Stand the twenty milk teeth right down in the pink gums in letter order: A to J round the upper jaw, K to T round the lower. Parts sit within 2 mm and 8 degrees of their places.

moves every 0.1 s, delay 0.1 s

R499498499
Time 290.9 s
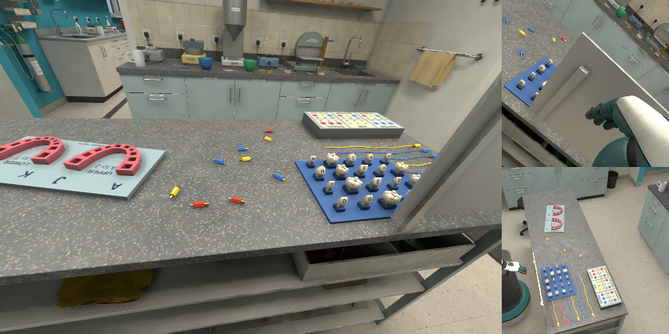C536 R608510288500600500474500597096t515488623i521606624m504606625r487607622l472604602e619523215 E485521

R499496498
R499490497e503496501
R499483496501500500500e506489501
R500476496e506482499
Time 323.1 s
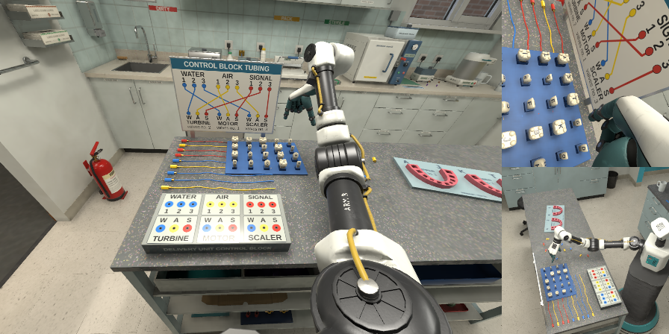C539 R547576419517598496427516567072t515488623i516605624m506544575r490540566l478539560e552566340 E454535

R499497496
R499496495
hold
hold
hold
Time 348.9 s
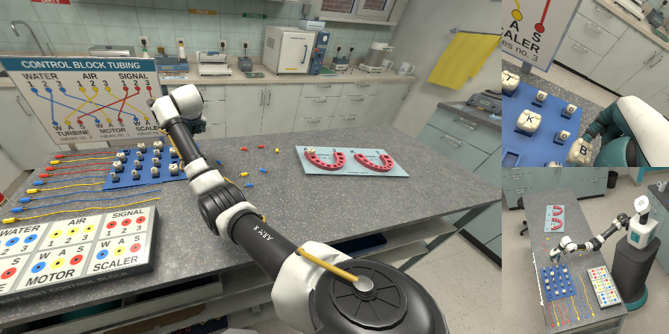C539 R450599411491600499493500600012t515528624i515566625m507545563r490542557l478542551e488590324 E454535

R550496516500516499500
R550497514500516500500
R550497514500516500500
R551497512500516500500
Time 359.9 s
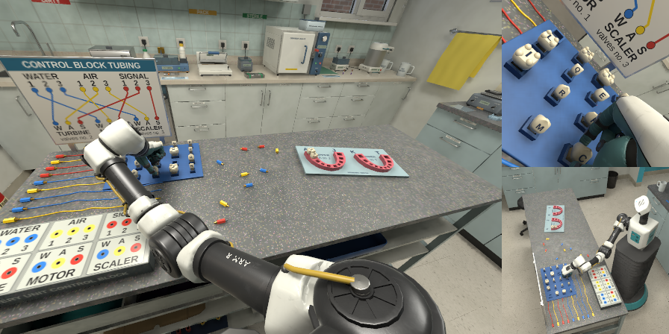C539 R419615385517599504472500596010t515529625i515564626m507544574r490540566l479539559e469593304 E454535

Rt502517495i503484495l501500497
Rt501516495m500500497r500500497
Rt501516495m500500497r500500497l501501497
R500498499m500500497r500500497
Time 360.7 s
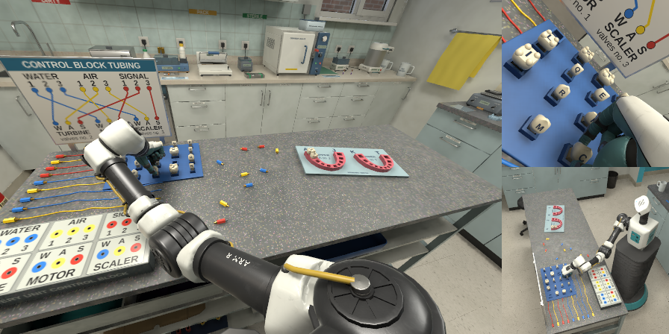C539 R419615385517599504472500596007t515531624i516563625m507544567r491540559l479539554e469593304 E454535

R501480499
R502473499m500500497r499501498
R506471502500501500500
R510473506500503500500m500501498r499501499l500501499
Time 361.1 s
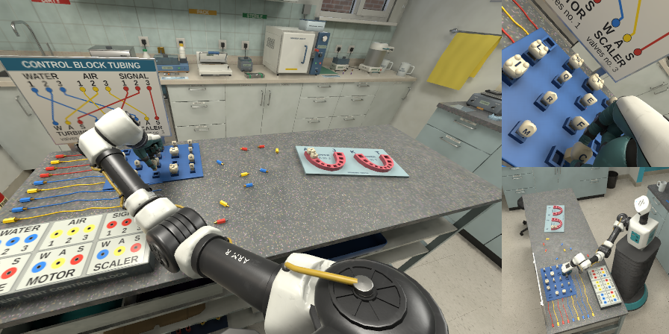C539 R420607385516599504473500596007t515531624i516563625m507544564r490541557l479540552e468590305 E454535

R519481511500505500500
R528487517500507500500
R536492522500509500500r500502499l500501499
R541494526500510499500
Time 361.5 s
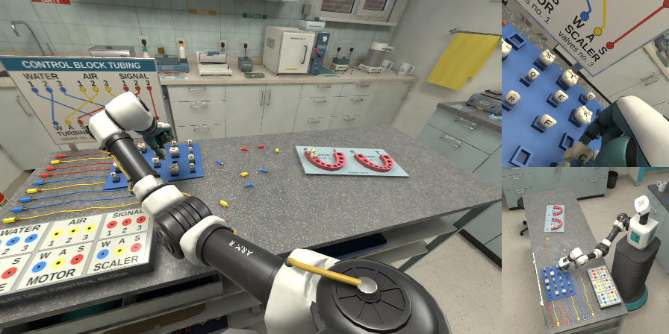C539 R432600393517599503483500599008t515531624i516563625m507545562r490542556l478541551e472587312 E454535

R544496527500511499500
R544497525501511500500
R545497524501511500500
R546497523500511500500
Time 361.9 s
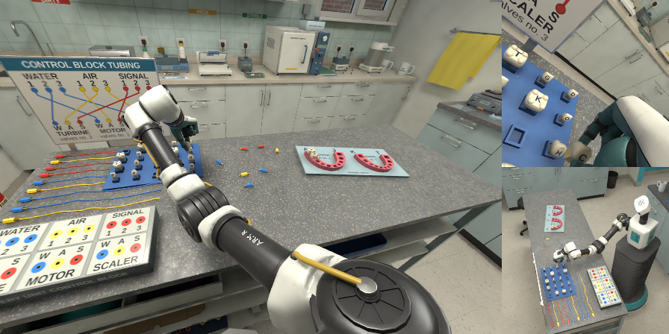C539 R448599404517599500497500600008t515531624i516563625m507545562r490543556l478542551e478587318 E454535

R547497522500511500500
R548497521500511500500
R548497519501512499500
R548497517501512499500
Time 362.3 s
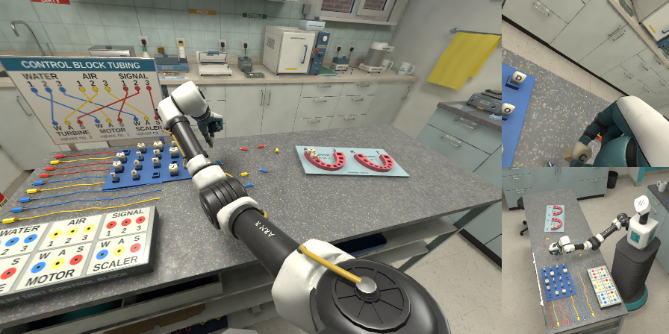C539 R469599414517599497514500599008t515531624i516563625m507545562r490543556l478542551e488587326 E454535

R550498515500512500500
R551498513500512500500
R550498510500511500500
R551498507500511499500
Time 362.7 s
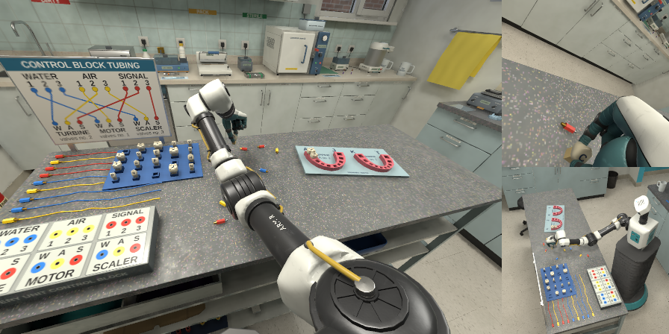C539 R490599421516599494532500595008t515531624i516563625m507545562r490543556l478542551e499587332 E454535

R552499504500512499500t503515495
R552499502501512500500
R552499500501512500500
R552500498500512500500
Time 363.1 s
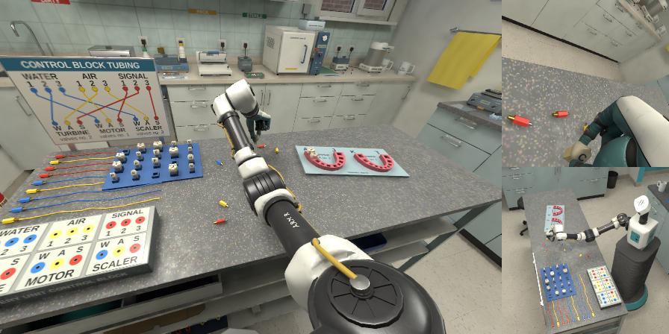C539 R513599423515599492548500588008t516531624i516563625m507545562r490543556l478542551e512588336 E454535

R552500496500511500500
R552500493500511500500
R552500491500511499500
R552500490500511499500
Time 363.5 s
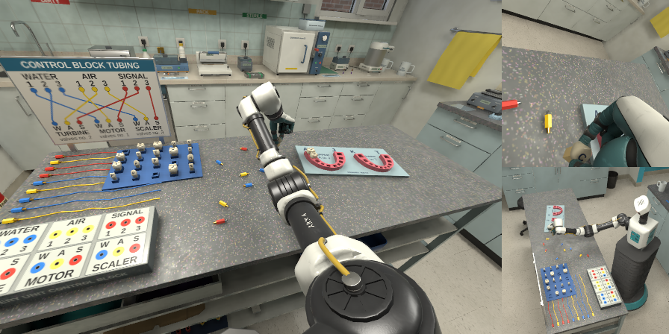C539 R536601421513599489562500578008t517531624i516563625m507545562r490543556l478542551e528589337 E454535

R551500490500511500500
R550500488500511500500
R548501488500510500500
R545501488500509500500
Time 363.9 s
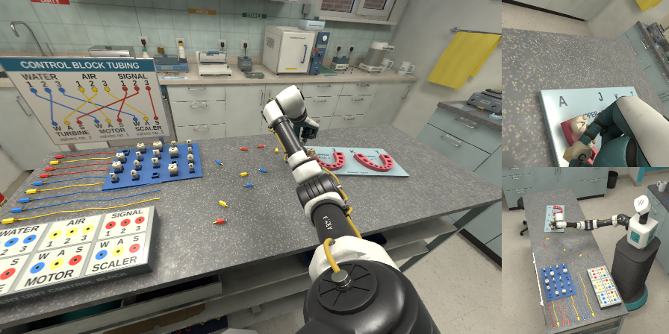C539 R560602417512598487575500566008t517531624i516563625m507545562r490543556l478542551e552587334 E454535

R538500489500508500500
R528500491500506500500
R519500493500505500500
R513499495
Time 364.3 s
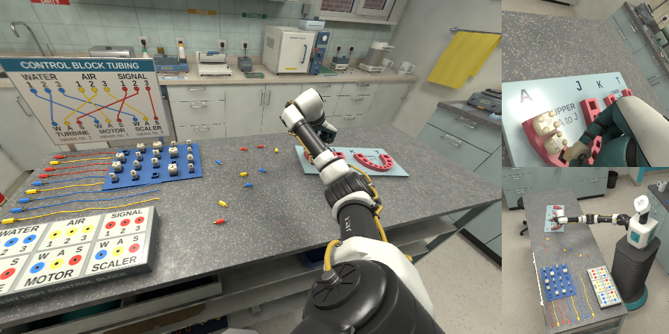C539 R572603414510598486581500558008t517531624i516563625m507545562r490543556l478542551e564583331 E454535

R507499497500501500500
hold
hold
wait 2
R500498497t500515496
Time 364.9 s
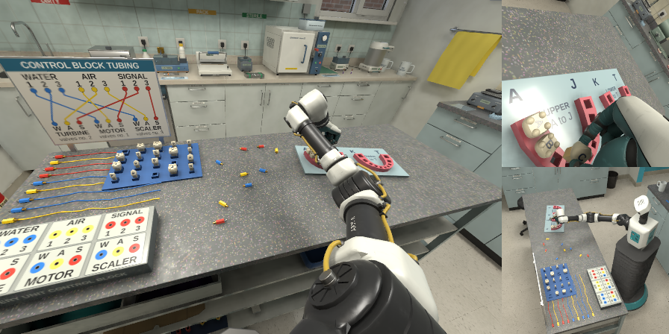C539 R575603413510598485582500557008t517531624i516563625m507545562r490543556l478542551e568581330 E454535

hold
R500498497
R500498497
hold
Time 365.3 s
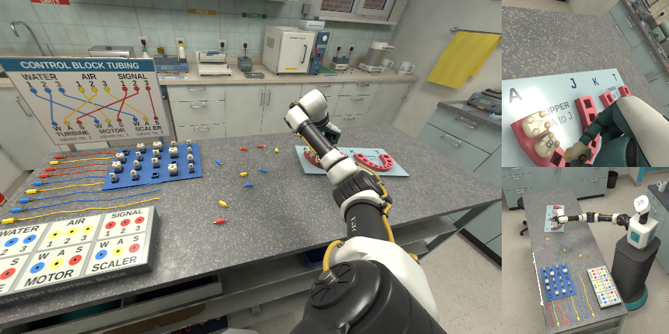C539 R575603413510598486582500557008t516531624i516563625m507545562r490543556l478542551e568581330 E454535

hold
hold
R500500498
R500503497501500500500
R500504497
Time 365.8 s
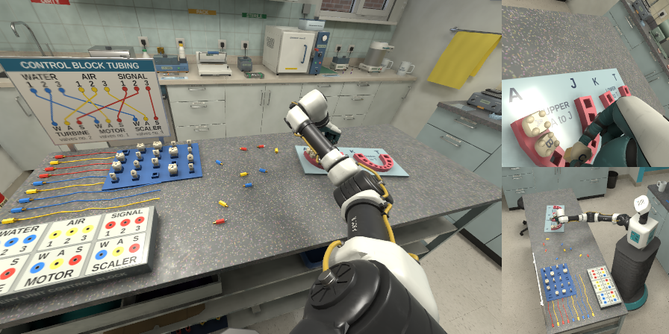C539 R575604413510598486582500557008t516531624i516563625m507545562r490543556l478542551e568581330 E454535

R500503497501501499500
R499504497
R499505498501500500500
R500504498501500500500
